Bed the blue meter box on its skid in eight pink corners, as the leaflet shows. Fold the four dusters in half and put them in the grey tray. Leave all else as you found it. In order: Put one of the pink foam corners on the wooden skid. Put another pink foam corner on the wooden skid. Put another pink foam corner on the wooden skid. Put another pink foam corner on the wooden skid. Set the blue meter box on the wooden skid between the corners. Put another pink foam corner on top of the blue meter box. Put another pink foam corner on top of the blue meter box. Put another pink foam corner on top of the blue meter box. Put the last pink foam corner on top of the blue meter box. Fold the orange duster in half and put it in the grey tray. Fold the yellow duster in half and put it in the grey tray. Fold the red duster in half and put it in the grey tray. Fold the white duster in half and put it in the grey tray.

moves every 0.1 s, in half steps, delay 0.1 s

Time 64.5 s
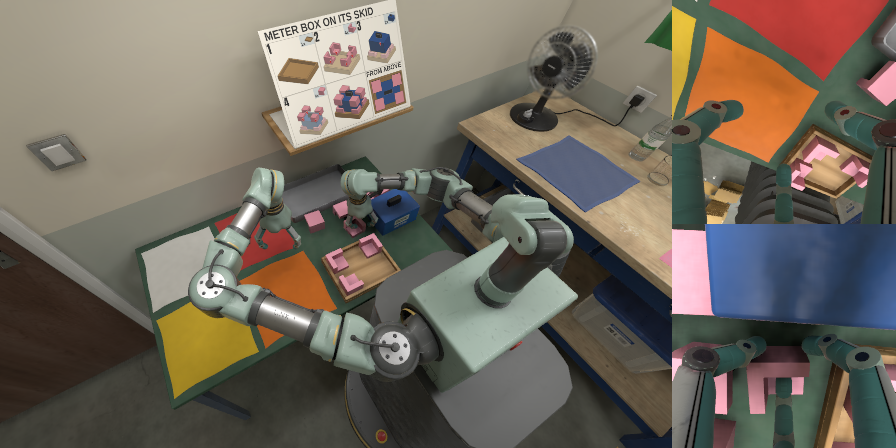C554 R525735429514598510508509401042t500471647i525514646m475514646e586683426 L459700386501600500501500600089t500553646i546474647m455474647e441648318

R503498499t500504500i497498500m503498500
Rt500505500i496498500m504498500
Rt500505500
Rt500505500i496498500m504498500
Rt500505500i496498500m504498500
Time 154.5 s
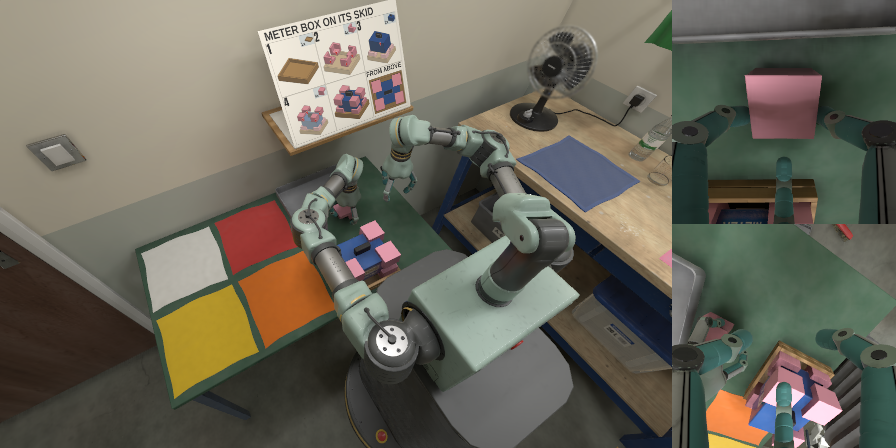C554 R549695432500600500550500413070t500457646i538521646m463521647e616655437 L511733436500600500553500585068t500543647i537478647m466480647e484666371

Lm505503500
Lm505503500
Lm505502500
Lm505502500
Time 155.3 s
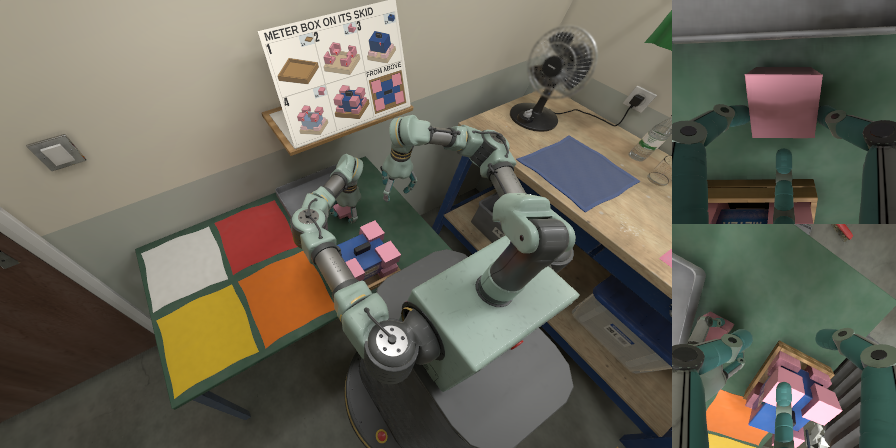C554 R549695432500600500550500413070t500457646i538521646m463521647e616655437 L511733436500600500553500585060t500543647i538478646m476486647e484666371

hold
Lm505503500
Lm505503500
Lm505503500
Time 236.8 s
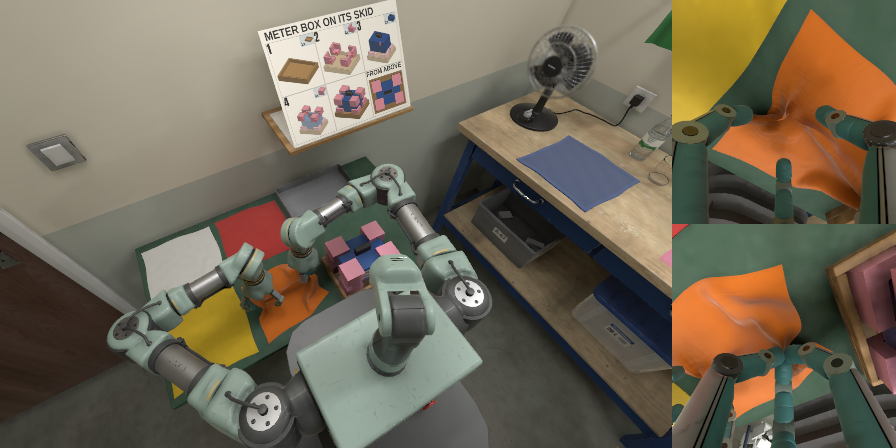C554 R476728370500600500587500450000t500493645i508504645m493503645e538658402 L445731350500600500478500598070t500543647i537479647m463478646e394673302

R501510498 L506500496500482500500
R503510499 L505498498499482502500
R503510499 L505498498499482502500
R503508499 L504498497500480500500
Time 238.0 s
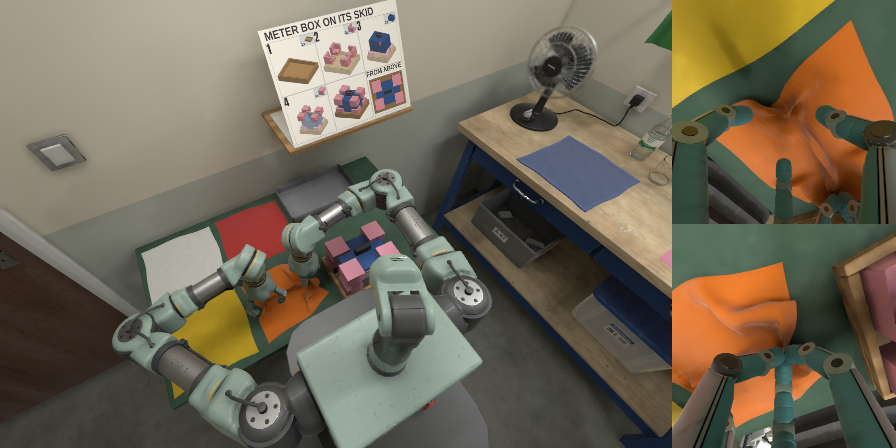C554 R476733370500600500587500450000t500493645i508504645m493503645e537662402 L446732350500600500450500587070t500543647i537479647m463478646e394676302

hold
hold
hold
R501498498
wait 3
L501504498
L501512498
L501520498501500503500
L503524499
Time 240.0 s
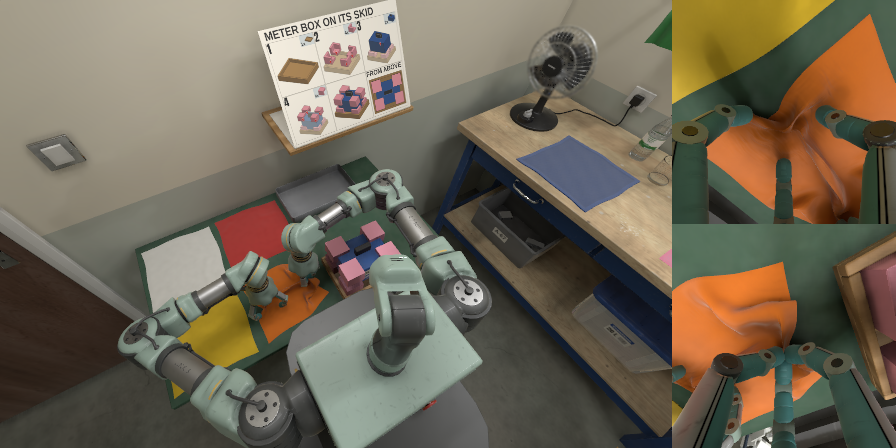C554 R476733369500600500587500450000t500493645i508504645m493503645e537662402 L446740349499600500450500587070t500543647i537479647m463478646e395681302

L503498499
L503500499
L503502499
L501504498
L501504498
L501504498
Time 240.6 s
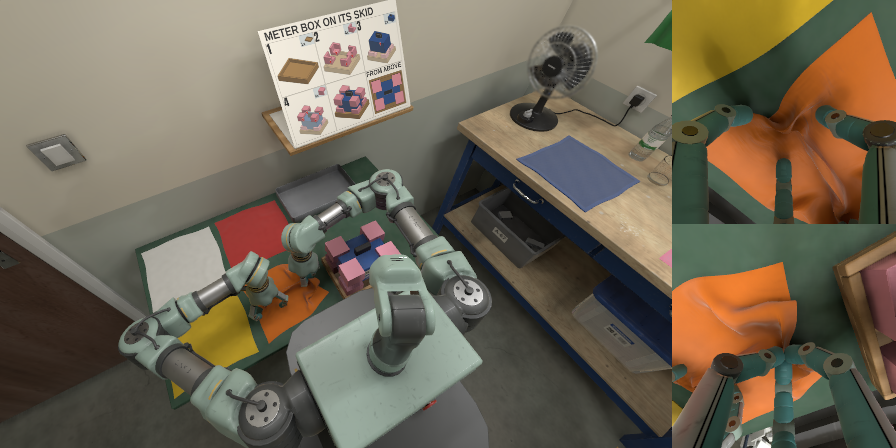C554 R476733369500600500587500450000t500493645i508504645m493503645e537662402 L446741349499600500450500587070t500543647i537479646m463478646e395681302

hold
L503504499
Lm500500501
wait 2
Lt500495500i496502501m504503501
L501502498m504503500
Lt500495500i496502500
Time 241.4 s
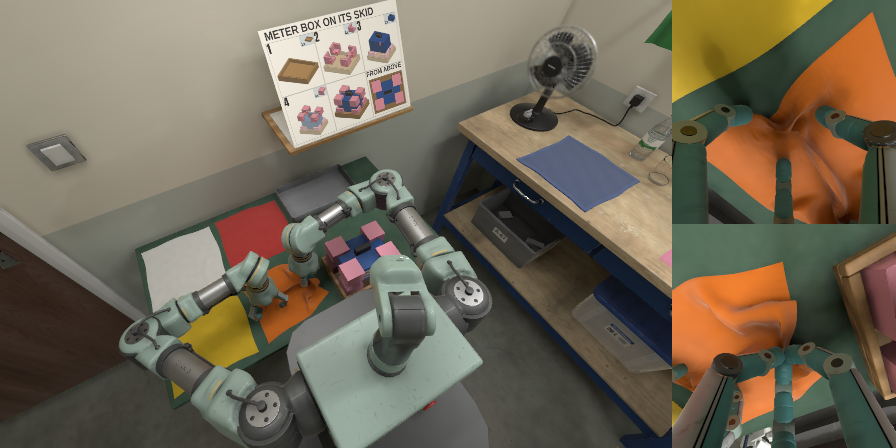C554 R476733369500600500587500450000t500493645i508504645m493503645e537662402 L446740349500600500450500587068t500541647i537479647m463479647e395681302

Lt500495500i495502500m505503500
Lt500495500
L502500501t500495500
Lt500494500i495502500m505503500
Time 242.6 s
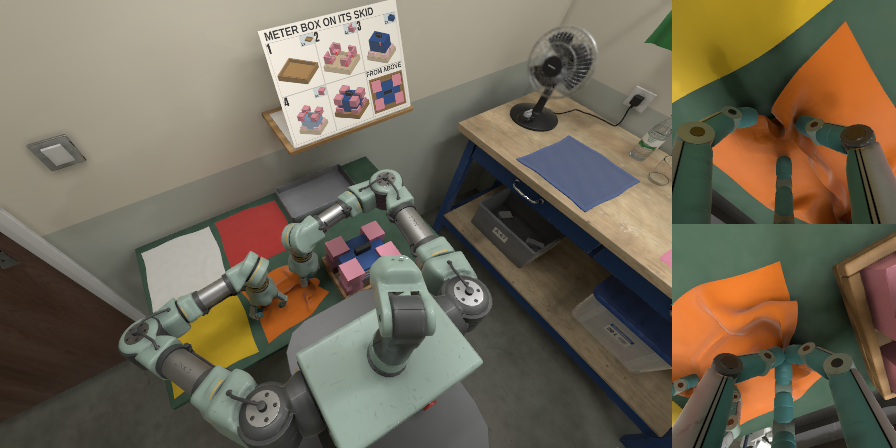C554 R476733369500600500587500450000t500493645i508504645m493503645e537662402 L446740349500600500450500587049t500521647i532482647m465480647e395681302

L502500501t500495500i495502500m501500500
Lt500494500i495503500
Lt500494500i495503500
L503502499t500495500i499501500
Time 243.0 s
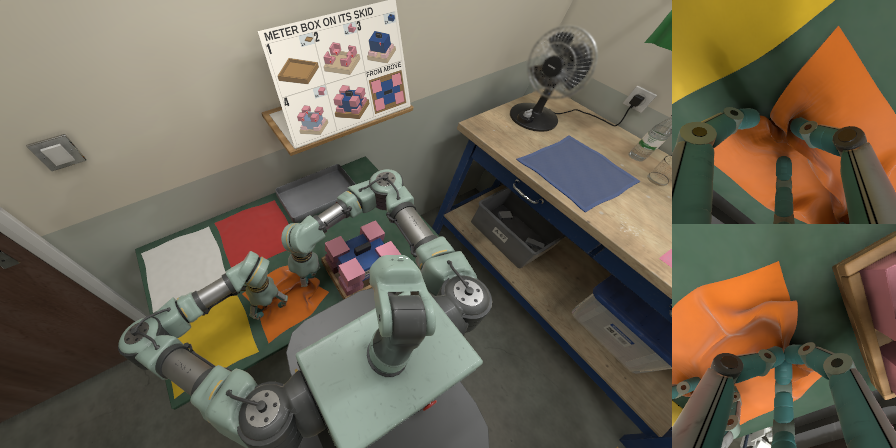C554 R476733369500600500587500450000t500493645i508504645m493503645e537662402 L446740349499600500450500587044t500514647i531482647m465480647e395681302

Lt500494499i499501499
Lt500494499
L503500499t500494500
Lt500495500i499500500
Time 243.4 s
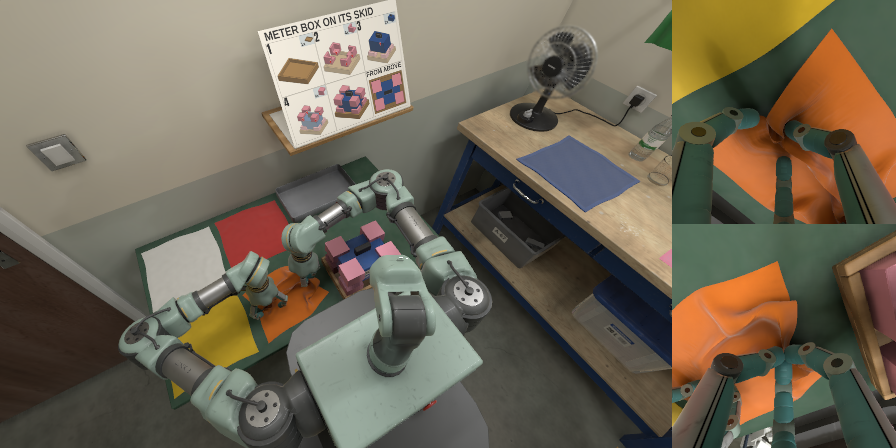C554 R476733369500600500587500450000t500493645i508504645m493503645e537662402 L446740349499600500450500587040t500508647i531482647m466480647e395681302

Lt500495500
L503502499t500494499
Lt500490494i487508496m513508497
Lt500481487i474515489m526516490
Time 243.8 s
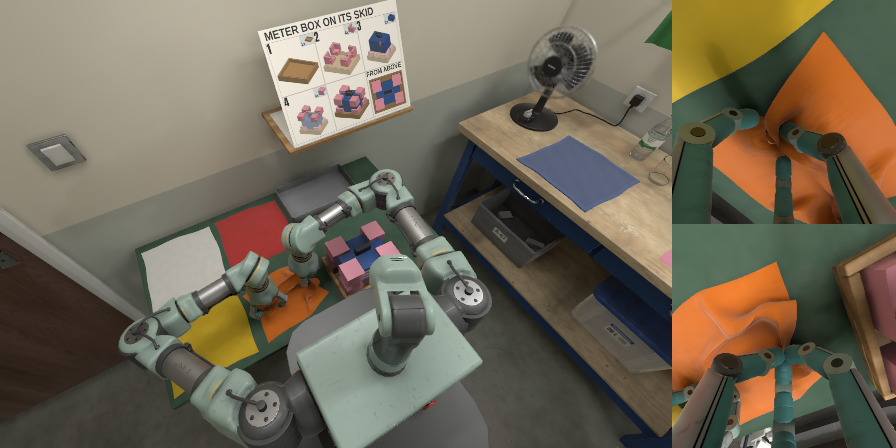C554 R476733369500600500587500450000t500493645i508504645m493503645e537662402 L446740350499600500450499587036t500503647i531481647m466479647e395681302

Lt500477482i466520481m535521482
Lt500482487i475515485m526515485
L501498498t500487492i480511488m518511490
Rm528485476 L501500498t500492495i482508490m518511491
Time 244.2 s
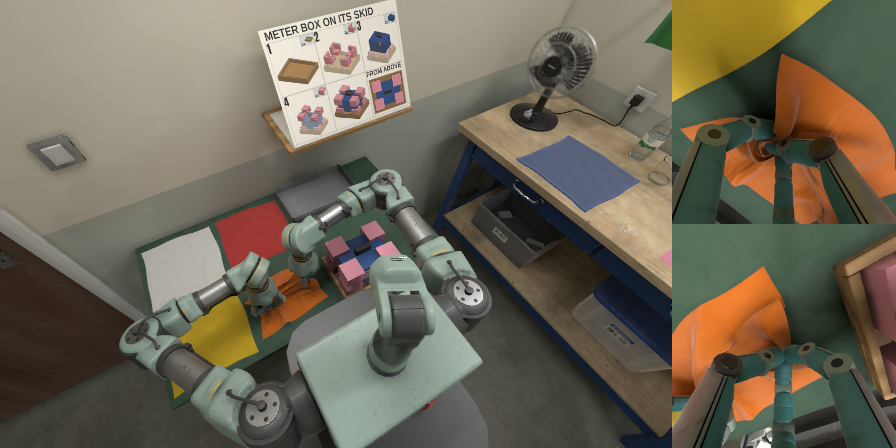C554 R476733369499600500587500450000t500493645i508504645m493503645e537662402 L446741350499600500450500587014t500483634i511496639m486492640e395682302

Lt500498499i483508490m517509491
Lt500498499i482508489
Lt500497498i482508488m518509489
hold
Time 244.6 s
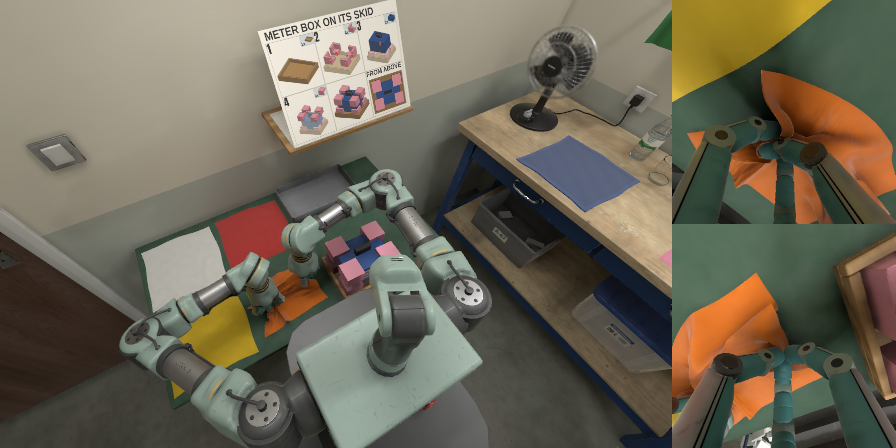C554 R476733369499600500587500450000t500493645i508504645m493503645e537662402 L446741350499600500450500587012t500482635i510497640m487495641e395682302

Li482508488
hold
L497496501
L493494501
L488492505
L486492506i482507488
L483492507
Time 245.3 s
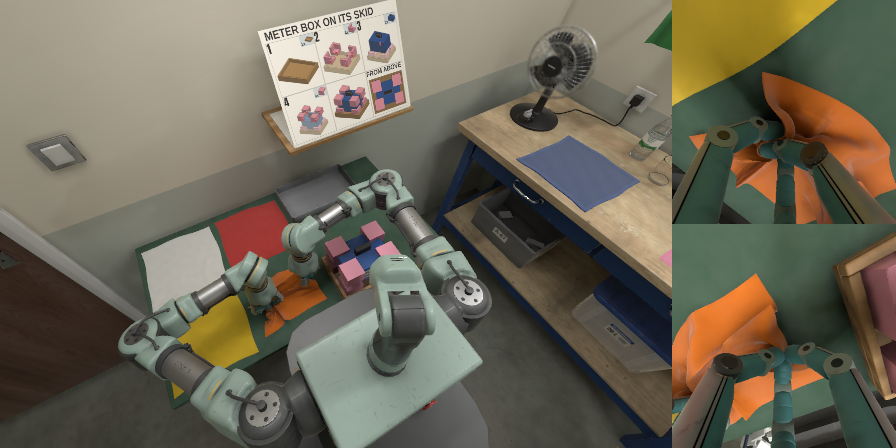C554 R476733369499600500587501450000t500493645i508504645m493502645e537662402 L445741350500600500450500587012t500482635i509498640m487495641e395681301

L480492508
L480492508
L481492506
L484494506m519508488
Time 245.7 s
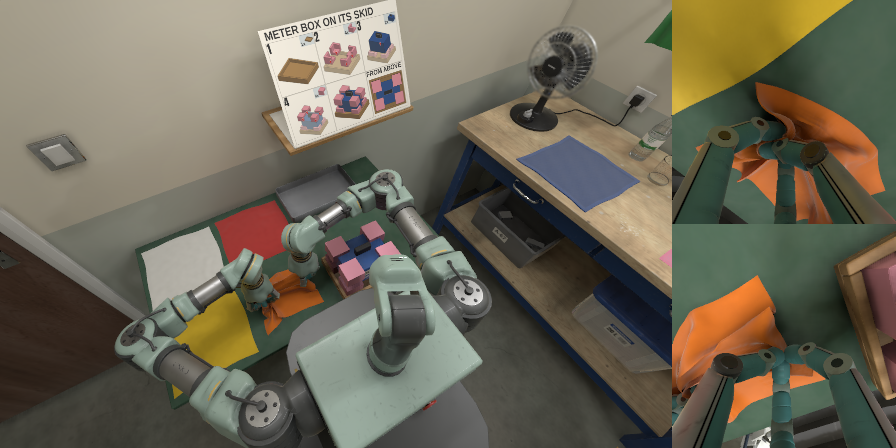C554 R476733369499600500587501450000t500492645i508504645m493500644e537662402 L441740352500600500450500587012t500482635i509498640m487495641e394679300

L485494504
hold
hold
hold
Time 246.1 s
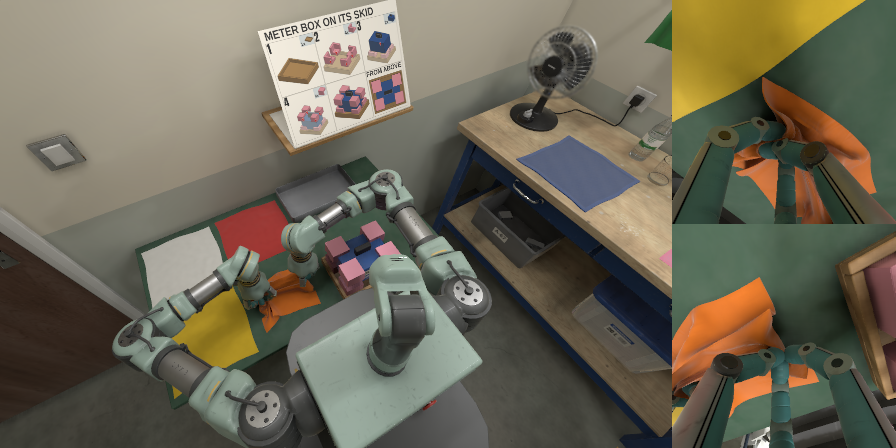C554 R475733369499600500587501450000t500492645i508504645m492499644e537662402 L440739353500600500451500587012t500481635i509498640m486495641e394679300

hold
L503498499500500500500
hold
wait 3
Lt500498498i484506489m518508488
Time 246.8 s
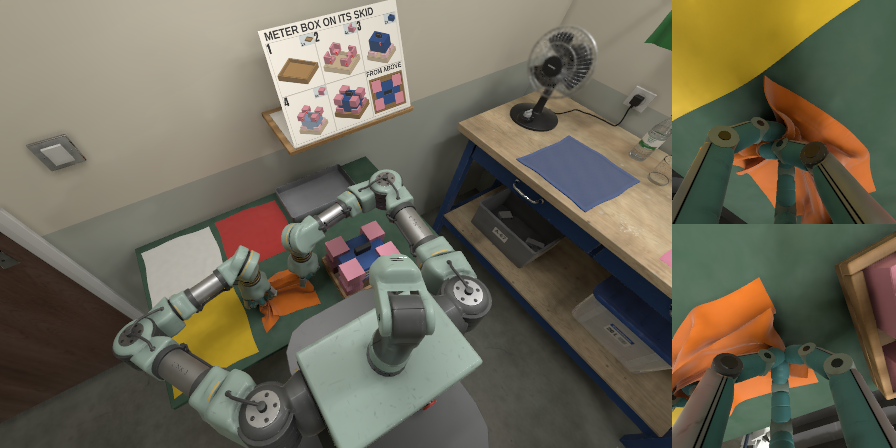C554 R476733369499600500587501450000t500492645i508504645m493499644e537662402 L440739353500600500451500587012t500482635i509498640m487495641e394679300

Lt500513506i495500497m508502496
Lt500540513i514489505m490491504
Lt500557513i527480506m478483505
Lt500552510i527477505m476483504
Lt500531500i519486502m483489502
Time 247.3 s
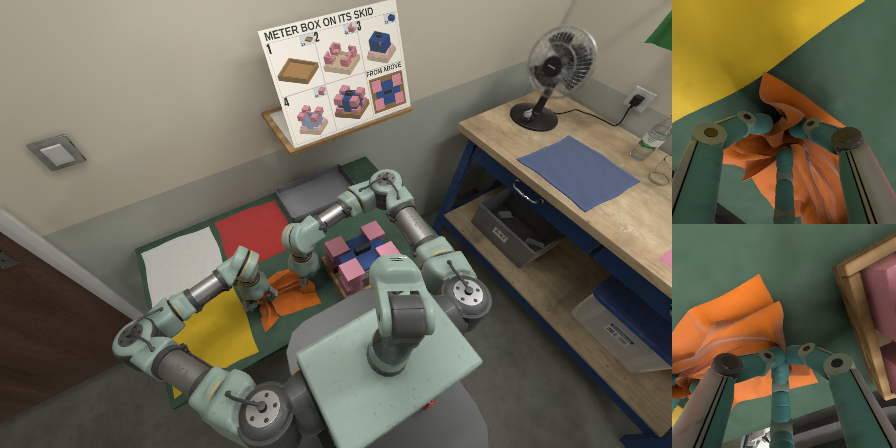C554 R476733369499600500587501450000t500493645i508504645m493500644e537662402 L440739353500600500451500587052t500532647i530483646m469482646e394679300

Lt500522500i493503499m507504499
Lt500516502i474515493m526515493
Lt500498501i463522484m536521484
Lt500482497i465521480m535520480
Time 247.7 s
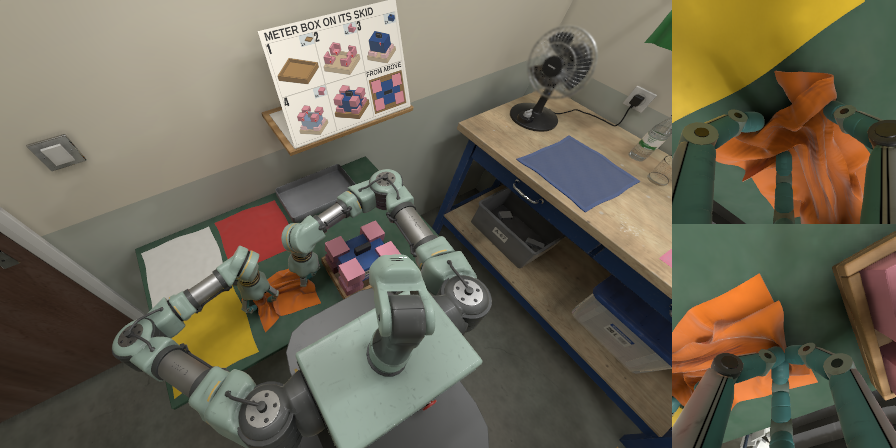C554 R476733369500600500587500450000t500493645i508504645m493500644e537662402 L440739353500600500451500587040t500552648i514492641m486492641e394679300

Lt500480495i478513488m522513488
Lt500487496i485506498m515506498
Lt500498499i487501502m512501502
Lt500504501i489500501m511500501
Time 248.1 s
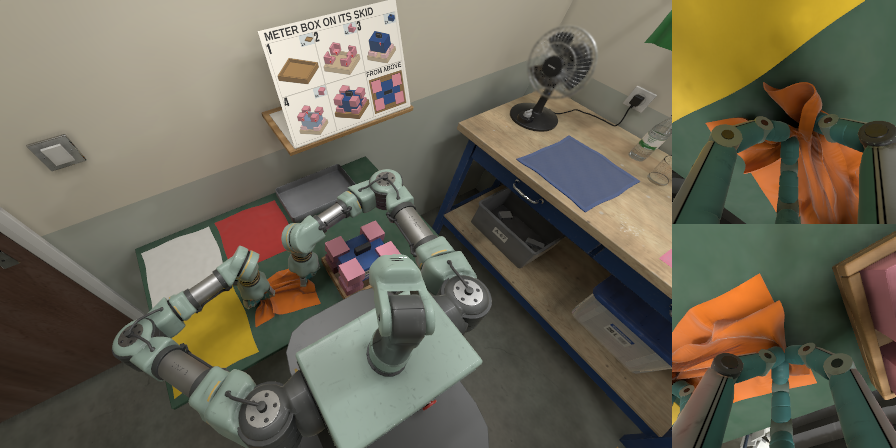C554 R476733369500600500587500450000t500493645i508504645m493500644e537662402 L440739353500600500451500587016t500532644i508502642m492502642e394679300

Li489500499m511500499
Li490500499m510500499
Lt500503501i491500499m509499499
Lm508499498
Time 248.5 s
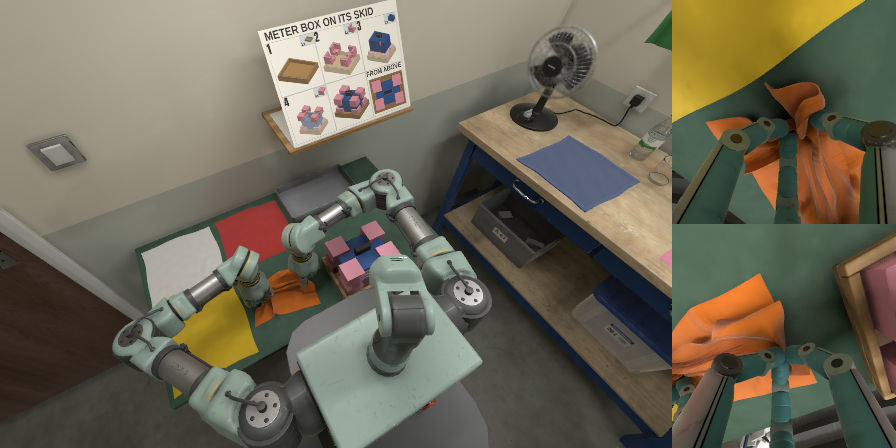C554 R476733369500600500587500450000t500493645i508504645m493500644e537662402 L440739353500600500451500587019t500537645i508500647m492500647e394679300

L501496498t500502501i492500498m508500498
L499490497500502500500t500502501i497497499m503497499
L495482496500504500500t500496501i504494499m497494499
L494470495500508500500t500494500i518486499m483486499
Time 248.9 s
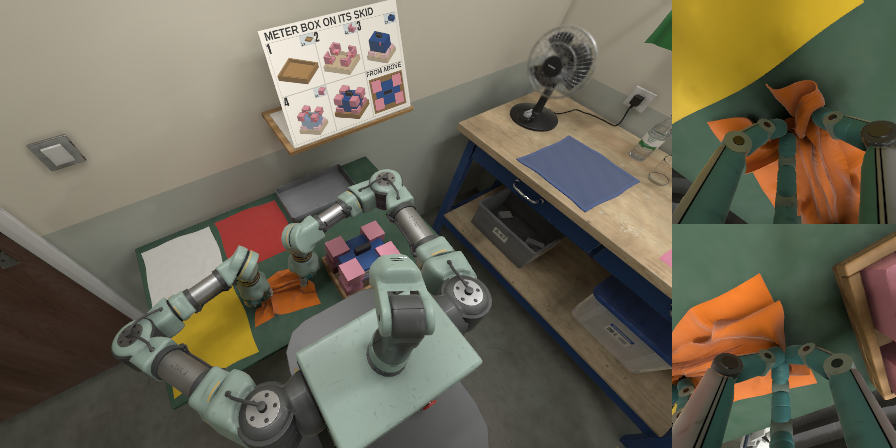C554 R476733369500600500587500450000t500493645i508504645m493500644e537662402 L439738353500600500452500587022t500539647i508497647m491497647e394678300

L495462493500512500500t500495500i520487499m481486499
L496456494500516500500t500497500i518489500m483489500
L498454495499516502500t500499500i509495500m492495500
L498454495499516502500t500504500i508495500m492495500
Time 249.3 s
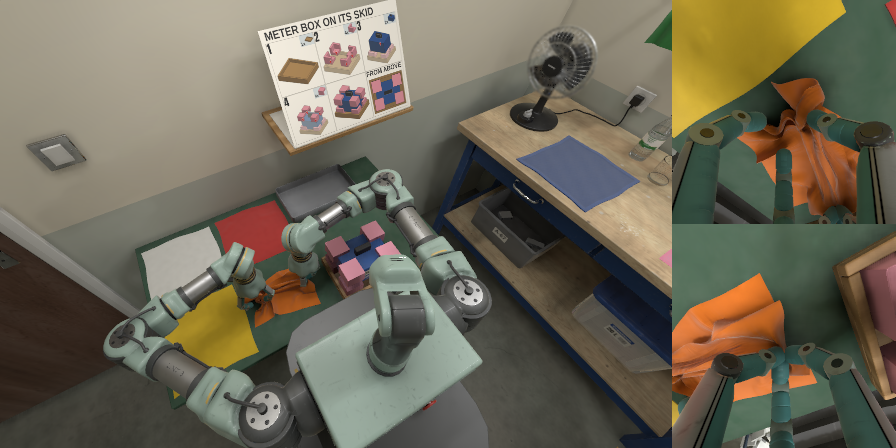C554 R476733369500600500587500450000t500493645i508504645m493500644e537662402 L438731352500600500459500591048t500533647i527484647m473484647e392673299

L497454492500516500500t500501500i502499500m498499500
L497454492500516500500t500504500i505497500m495497500
L496456494500516500500t500501500i502499500m498499500
L498462495500514500500t500502500m498499500
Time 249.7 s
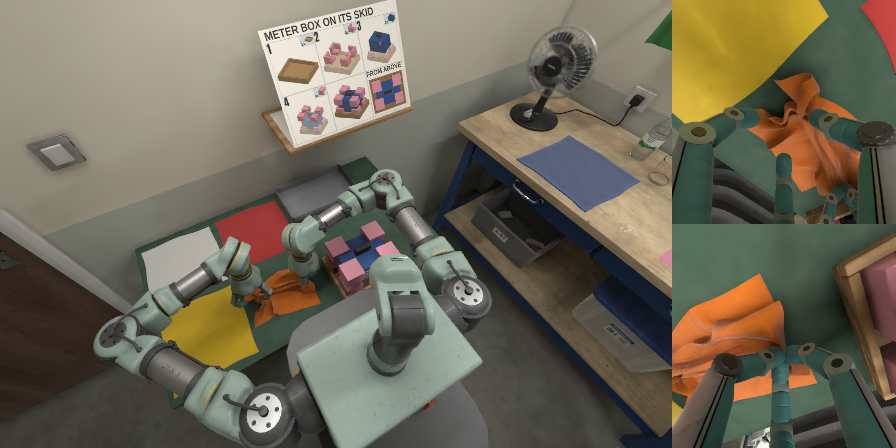C554 R476733369500600500587500450000t500493645i508504645m493500644e537662402 L437723351500600500469500595058t500537647i532482647m468481647e391667298

L500472496500510500500i501499500
L501480498500506500500m499500500
L503490499
hold
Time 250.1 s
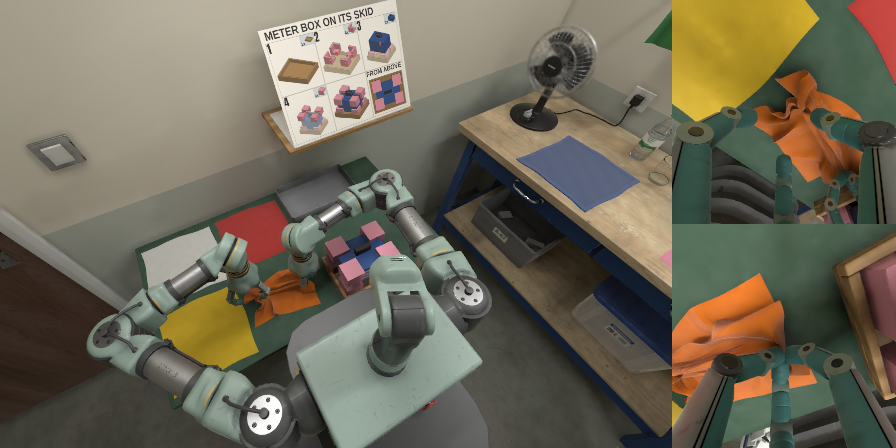C554 R476733369500600500587500450000t500493645i508504645m493500644e537662402 L437719351500600500473500596060t500538647i533481647m467481647e390664298

hold
L504498502501502498500t500506500i505497500m495497500
L503500504504504495500t500514500i512493500m488493500
L504502506506506492500t500519500i517491500m483490500
L505504509510508489500
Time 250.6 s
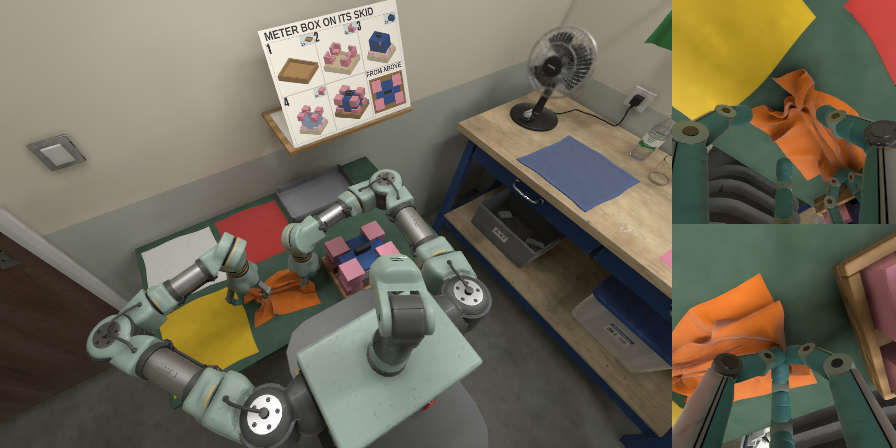C554 R476733369500600500587500450000t500493645i508504645m493500644e537662402 L437720351502600502475498597083t500550647i543475647m457476647e390665297

L506506510511510487500
L505506512511510487500
L505506512511510487500
L505504512509508487500
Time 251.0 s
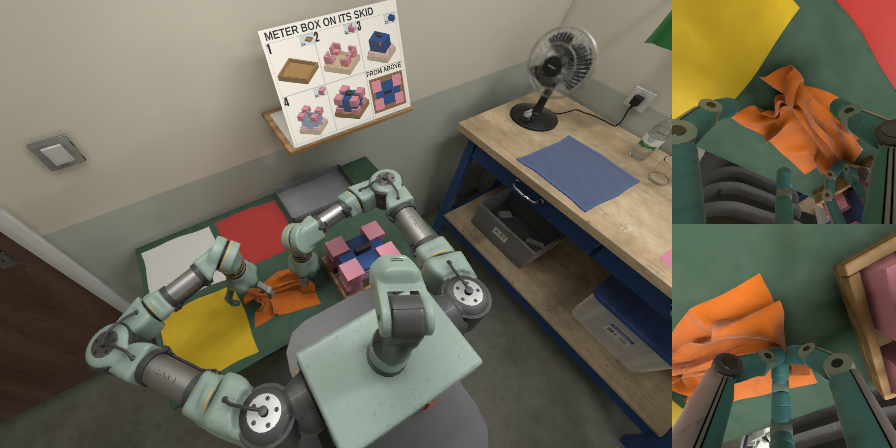C554 R476733369500600500587500450000t500493645i508504645m493500644e537662402 L438721354510599508481494598100t500558647i550472647m450471647e389669294

L506504510511508487500
L506504510510510489500
L506506510510510489500
L505504512511510487500
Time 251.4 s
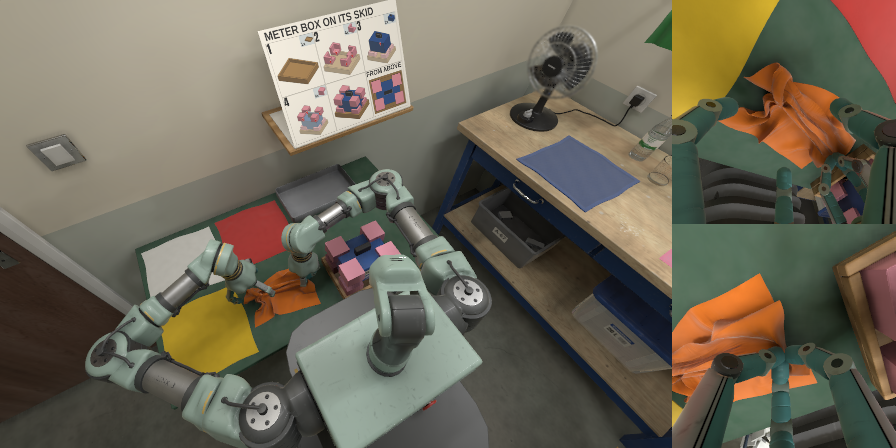C554 R476733369500600500587500450000t500493645i508504645m493500644e537662402 L439723356518597513486489598100t500558647i550472647m450471647e389672291

L505506512509510487500
L505504512511510487500
L506506510509510487500
L506506510511508487500
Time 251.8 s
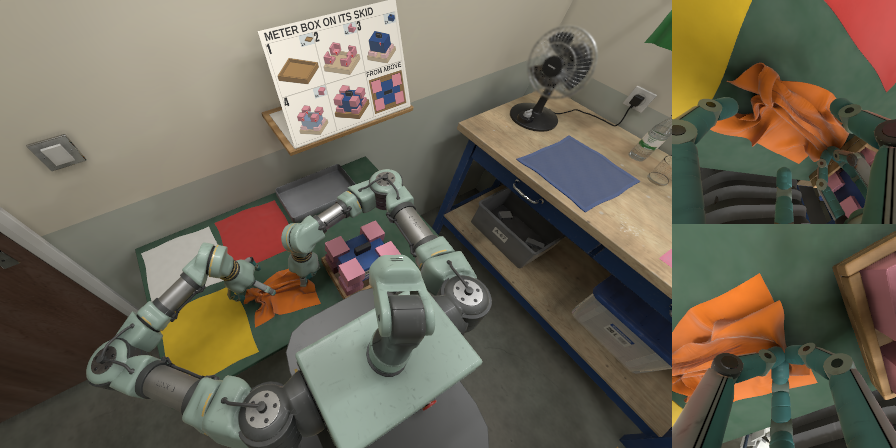C554 R476733369500600500587500450000t500493645i508504645m493500644e537662402 L440724358528595517491485598100t500558647i550472647m450471647e388675288

L506508510508508488500
L505510509509508491500
L505516507506508492500
L505522504505504494500
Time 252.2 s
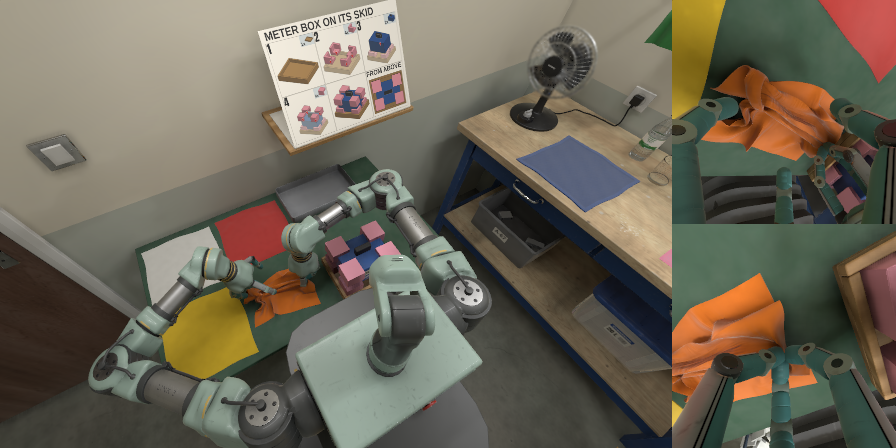C554 R476733369500600500587500450000t500493645i508504645m493500644e537662402 L440726360535592520495480598100t500558647i550472647m450471647e389679286

L504524502
L502520501
hold
L503504499
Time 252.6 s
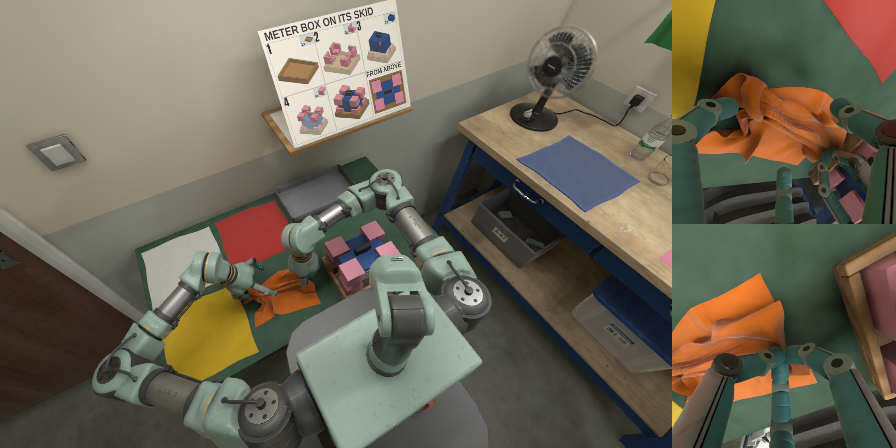C554 R476733369500600500587500450000t500493645i508504645m493500644e537662402 L440730361537591521496479598100t500558647i550472647m450471647e389681285

hold
hold
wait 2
L503500499
L503504499
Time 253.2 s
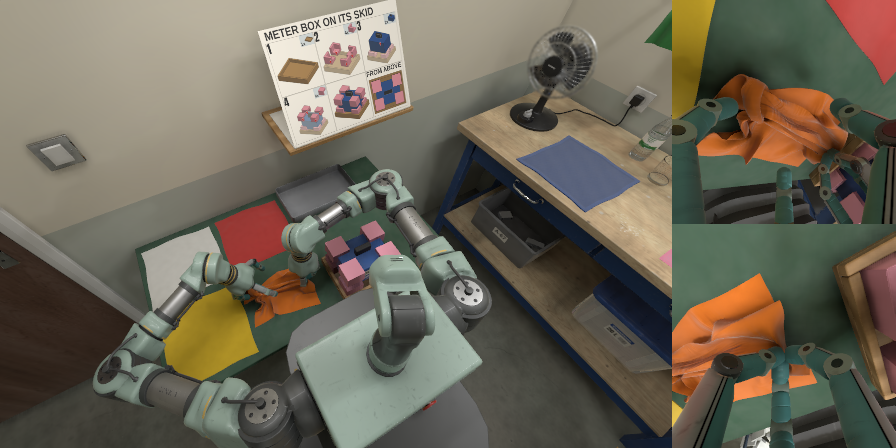C554 R476733369500600500587500450000t500493645i508504645m493500644e537662402 L440731361536591521495479598100t500558647i550472647m450471647e389682285

L503506499
L503506499
L503506499
L503508499
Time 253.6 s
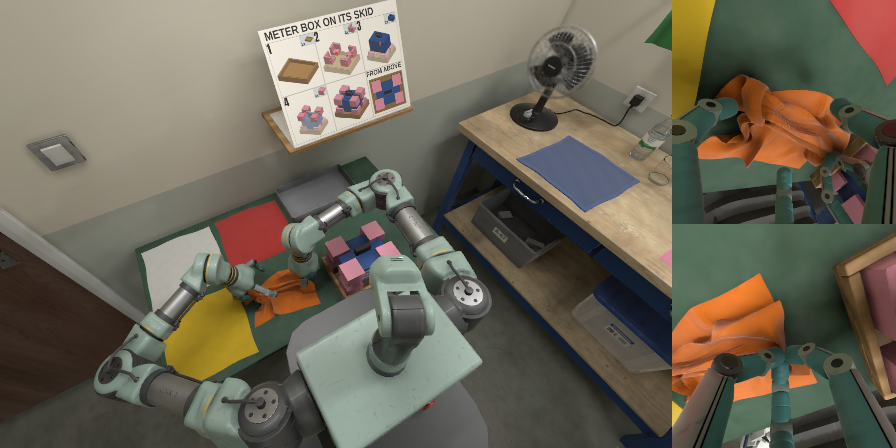C554 R476733369500600500587500450000t500493645i508504645m493500644e537662402 L440732361536591521495479598100t500558647i550472647m450471647e389682285

L503508499
L503506499
L503506499
L503508499i500499500
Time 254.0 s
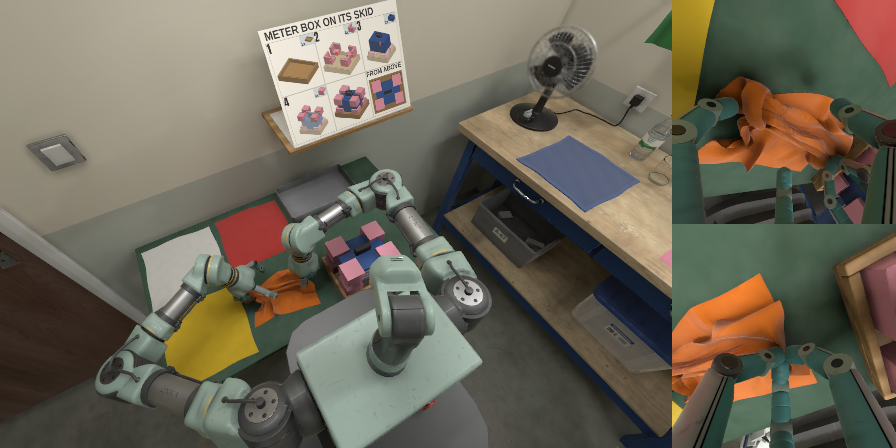C554 R476733369500600500587500450000t500493645i508504645m493500644e537662402 L440734361536591521496479598099t500558647i550472647m450471647e390683284

L503508499
L503508499
L503496499i502498500
hold
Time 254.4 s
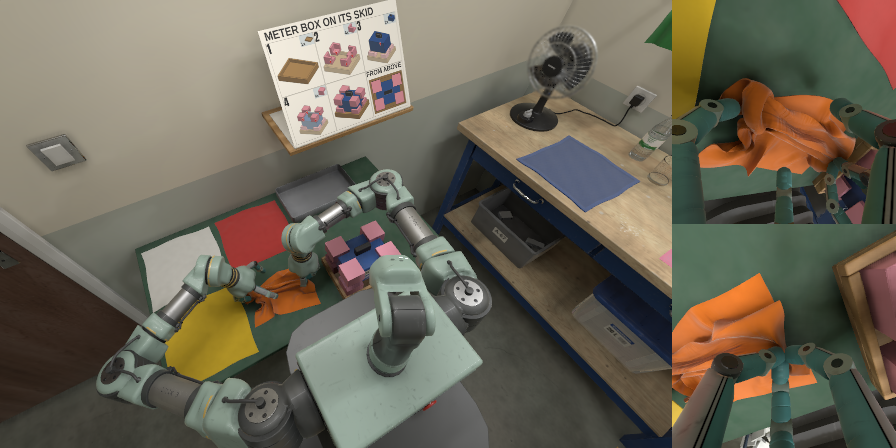C554 R476733369500600500587501450000t500493645i508504645m493500644e537662402 L440735361536591521496479598098t500558647i548473646m450471647e390684285

Li503497500
Li503497500
L504498497
hold
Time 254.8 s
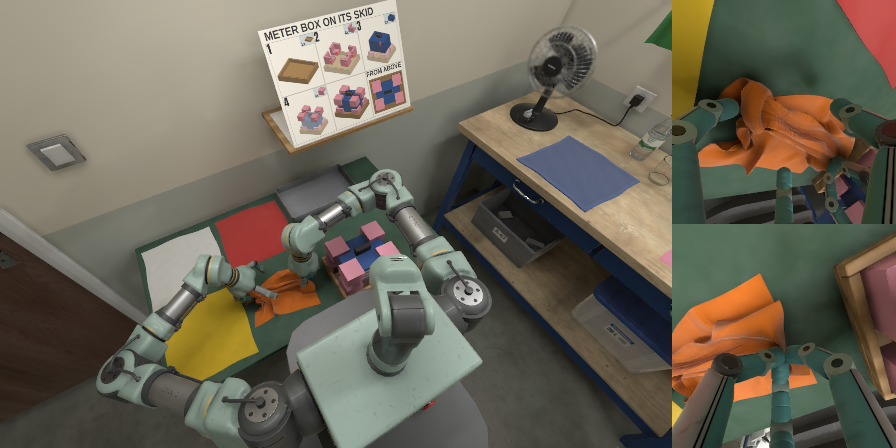C554 R476733369500600500587500450000t500493645i508504645m493500644e537662402 L440734361536591521496479598099t500558647i549471647m450471647e390684285

hold
L503500499i503497500
hold
L501500503
L498500508
L494500517
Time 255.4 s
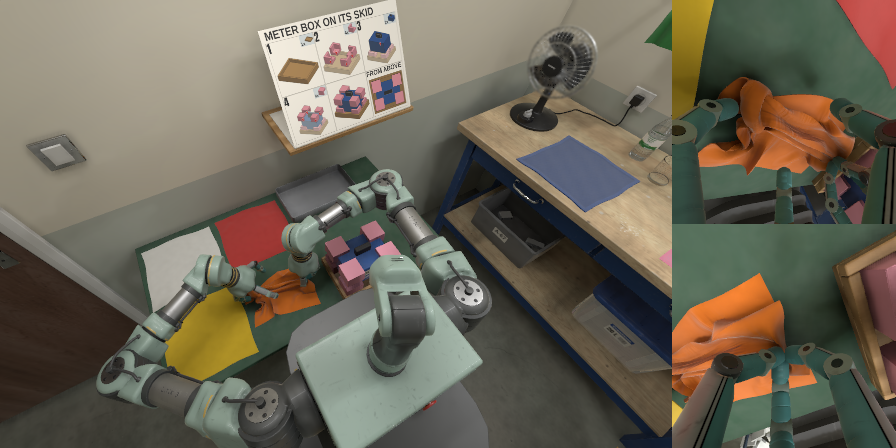C554 R476733369500600500587500450000t500493645i508504645m493500644e537662402 L440734361536591521496479598099t500558647i549470647m450471647e390684285

L491500522i504498500
L491500527i505499500
L492500530
L494498530i506502500
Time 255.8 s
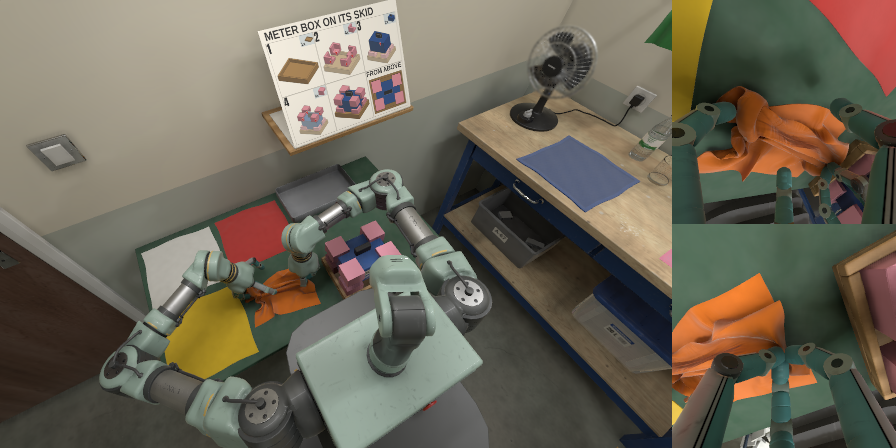C554 R476733369500600500587501450000t500493645i508504645m493500644e537662402 L438735365536591520495480598100t500558647i548467646m450471647e391683288

L496500531i507504500
L500500531503502499500i507505500
L500500531i506506500
L502500532i506507500
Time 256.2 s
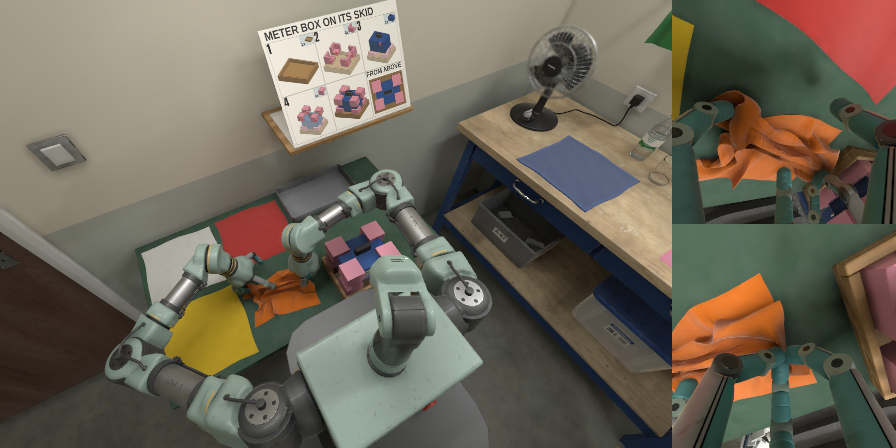C554 R476733369500600500587500450000t500493645i508504645m493500644e537662402 L438734370536591520495480598101t500558647i551467646m450471647e392683292

L504500533i505507500
L504500533
L507500532i503506501
L506500525i502506501
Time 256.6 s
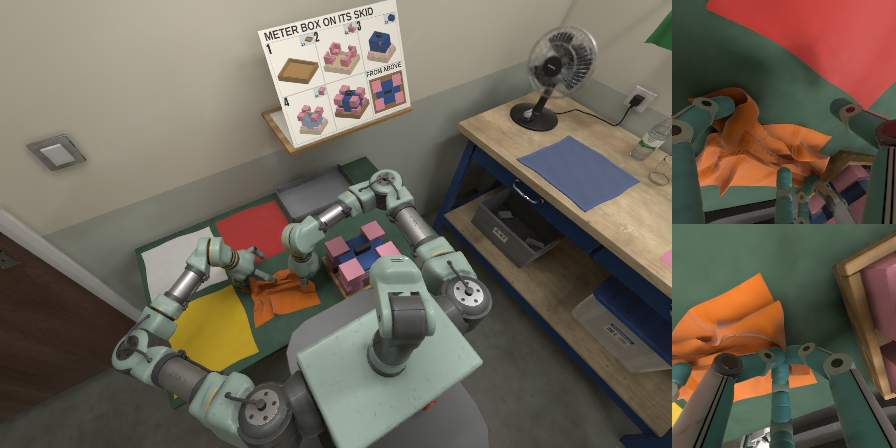C554 R476733369500600500587500450000t500493645i508504645m493500644e537662402 L438734376536591520495480598102t500558647i553470646m450471647e394683297

L506500519i501505501
L505502512i500505501
Li499505501
Li498505501
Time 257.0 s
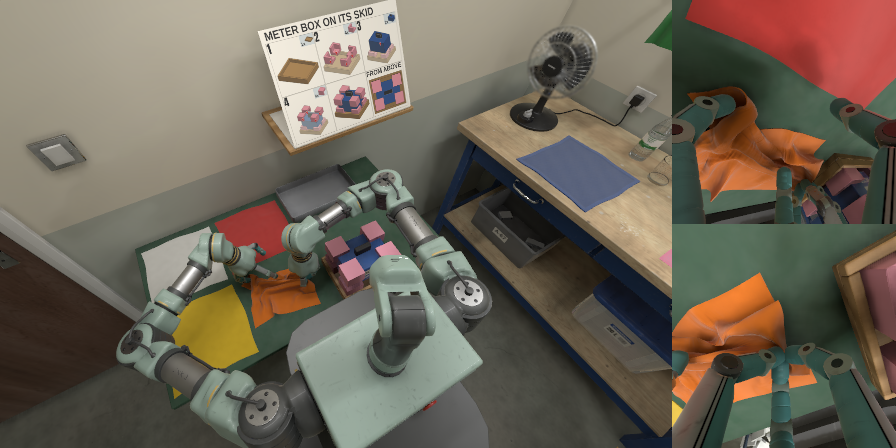C554 R476733369500600500587500450000t500493645i508504645m493500644e537662402 L438734378536591520495480598101t500558647i553471647m450471647e395683299

hold
Li498504500
L503500504i497504500
L498500504
L494500504i498502500
L489498504
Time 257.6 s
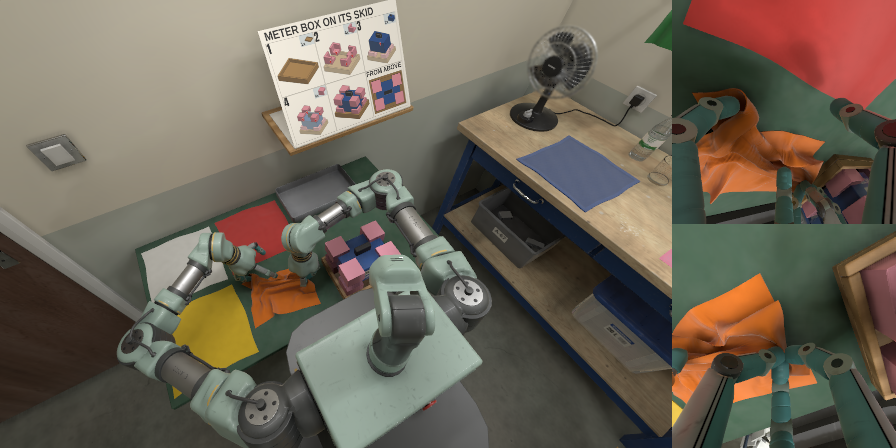C554 R476733369500600500587500450000t500493645i508504645m493500644e537662402 L437735379536591521496479598099t500558647i550474647m450471647e395683299

L485498504i499500500
L482498505i501499500
L482498505i501498500
L482496505i503498500
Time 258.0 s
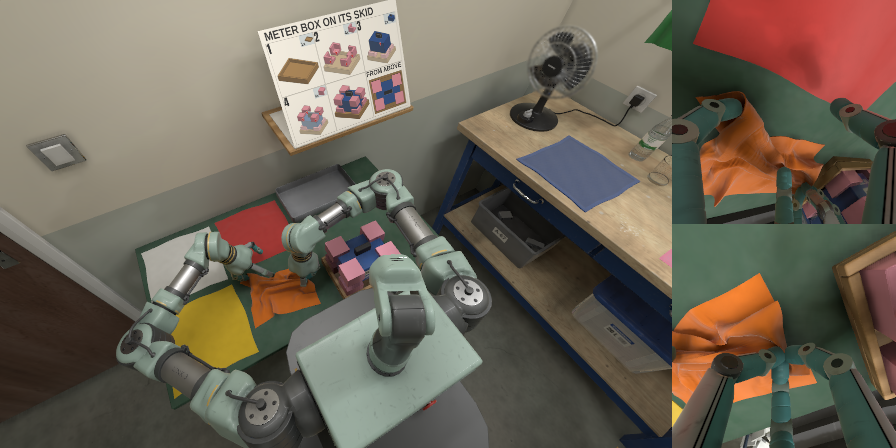C554 R476733369500600500587500450000t500493645i508504645m493500644e537662402 L434735380537591521496479598097t500558647i547474647m450471647e394682299

L488496503i503498500
L493498501i504498500
Li504498500
Li504498500
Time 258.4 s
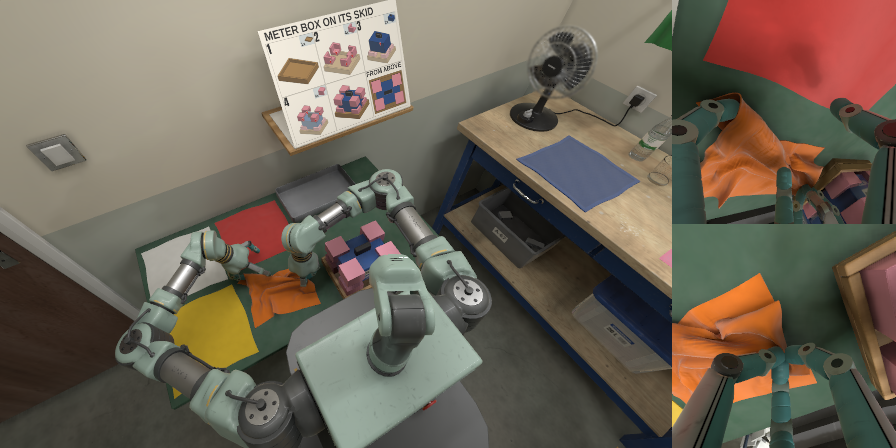C554 R476733369500600500587500450000t500493645i508504645m493500644e537662402 L432735380537591521496479598098t500558647i548472647m450471647e394682299

Li505497500
hold
L501496498i506497500
L501486498
L500472496i507497500
L501456494
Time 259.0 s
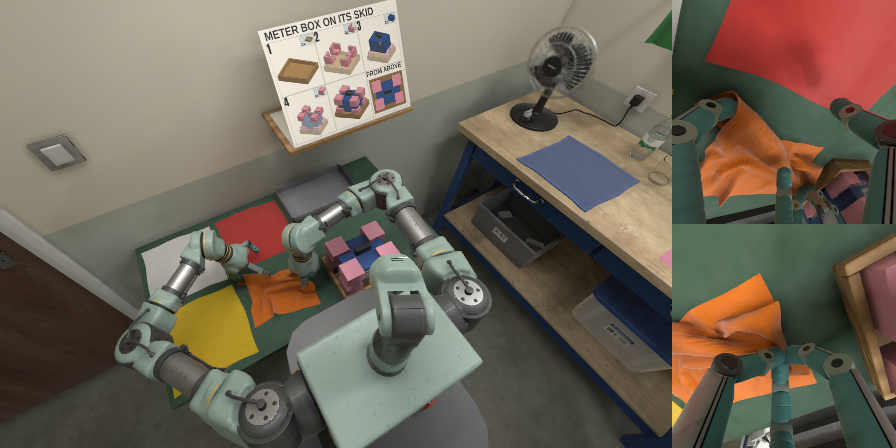C554 R476733369500600500587500450000t500493645i508504645m493500644e537662402 L432733380537591521496479598102t500558647i553470647m450471647e394681299

L503448488i499500500
L510450476i497502500
L519458460i496502500
L529474445
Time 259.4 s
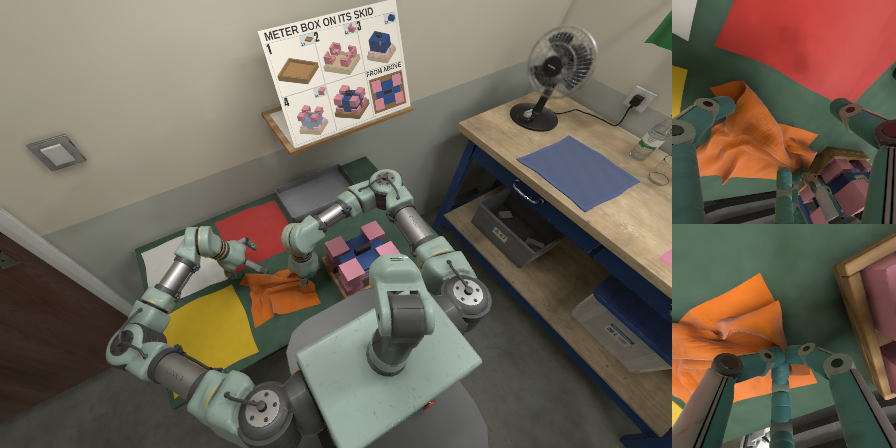C554 R476733369500600500587500450000t500493645i508504645m493500644e537662402 L433725376537591521496479598101t500558647i552471647m450471647e392677296

L534486434
L539494430
L540496428
L540496426
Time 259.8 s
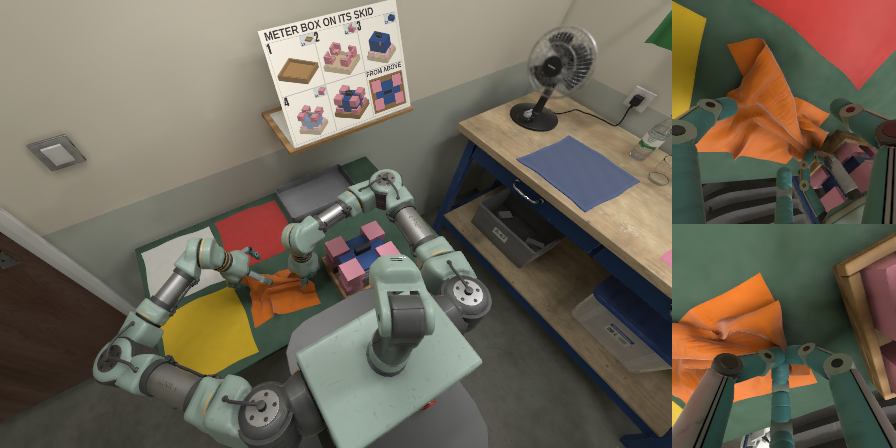C554 R476733369500600500587500450000t500493645i508504645m493500644e537662402 L439723364536591521496479598100t500558647i550471647m450471647e389677288

L540496426
L540496426
L540498428
L537504433
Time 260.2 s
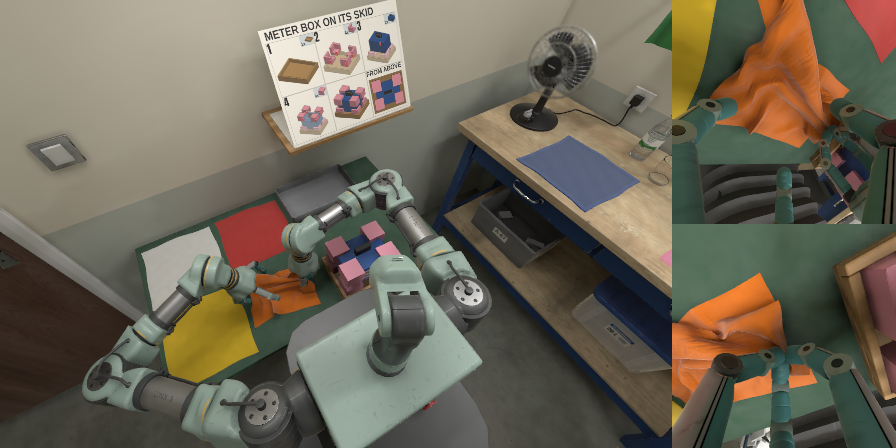C554 R476733369500600500587500450000t500493645i508504645m493500644e537662402 L446723351536591522496479598100t500558647i550471647m450471647e387678280

L533510442
L525522459
L515528474
L508530488
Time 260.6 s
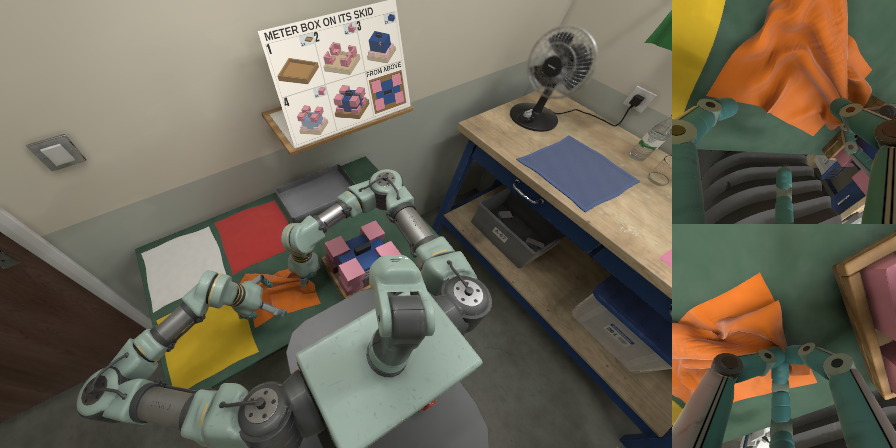C554 R476733369500600500587500450000t500493645i508504645m493500644e537662402 L450727343537591521496479598100t500558647i550471647m450471647e387681275

L504526495
hold
hold
hold
